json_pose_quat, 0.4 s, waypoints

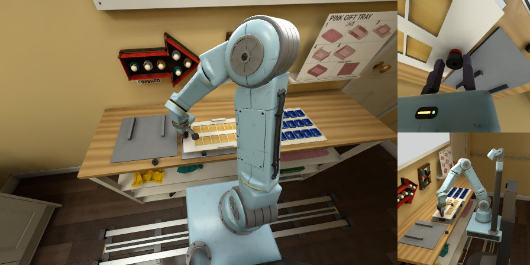R 399 199 79, 0 -1 -100, -75 67 0, 38. Base. Camera 13 175 614, 59 -8 -80, -13 -99 0
{"arm": {"position": [0.399, 0.199, 0.079], "rotation": [0.003, 0.408, -0.913, 0.002], "gripper": 0.038}, "base": [0.000, 0.000, 0.000]}

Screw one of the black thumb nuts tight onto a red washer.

{"arm": {"position": [0.394, 0.185, 0.079], "rotation": [0.005, 0.771, -0.637, 0.002]}}
